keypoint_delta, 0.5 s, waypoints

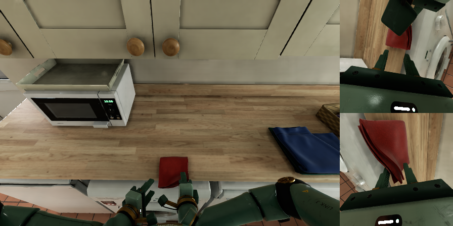R 56 637 218, -1 57 82, 0 -82 57, 38. L -75 606 176, 39 53 75, 0 82 -58, 43. Base. Head 0 46. Camera 1583, 0 72 70, 100 0 0

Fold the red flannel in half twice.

R500500497500499501500498501 L500500500 B500500500
